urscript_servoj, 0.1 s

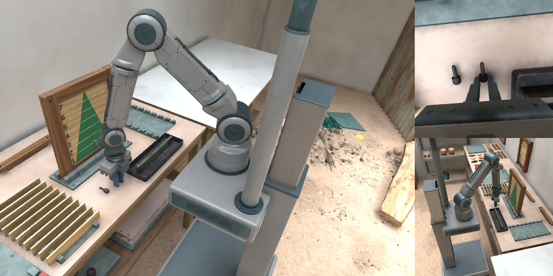R joints -22 41 9 127 -24 14 53, 399 192 14, 0 0 -100, -1 -100 0, 15. Torso joints 536. Base. Camera -167 770 827, 30 -74 -60, -89 -45 10
servoj([-0.3834, 0.7149, 0.1517, 2.2095, -0.4270, 0.2466, 0.9249])
rq_move(220)
set_torso([0.536])
set_base([0.000, 0.000, 0.0000])

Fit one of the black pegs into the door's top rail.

servoj([-0.3563, 0.6662, 0.1806, 2.2230, -0.4145, 0.2845, 0.9095])
rq_move(254)
set_base([0.000, 0.000, 0.0002])
